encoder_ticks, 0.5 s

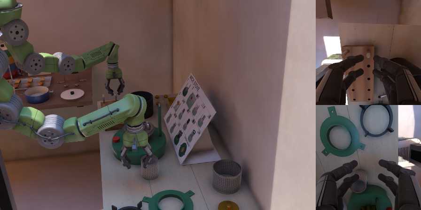R joints 3 8 35 69 121 146 -55, 541 -222 159, 0 -1 -100, -99 13 0, 46, tips 18 -31 147, 18 31 147, -18 31 146, -18 -31 146. L joints 38 20 38 36 142 114 -75, 499 520 108, 0 0 -100, 100 1 0, 20, tips 18 18 146, 18 -18 146, -18 -18 147, -18 18 147. Torso joints 809. Base. Camera 458 -1354 1034, 13 87 -48, 99 -16 -2
2082,2134,2452,2832,3425,3711,1426,46,18,-31,147,18,31,147,-18,31,146,-18,-31,146,2477,2273,2477,2460,3667,3348,1197,20,18,18,146,18,-18,146,-18,-18,147,-18,18,147,809,0,0,2048

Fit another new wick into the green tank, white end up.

2082,2134,2452,2832,3425,3711,1426,46,18,-31,147,18,31,147,-18,31,146,-18,-31,146,2477,2282,2441,2457,3689,3307,1219,12,18,14,146,18,-14,146,-18,-13,147,-18,13,147,809,0,0,2048
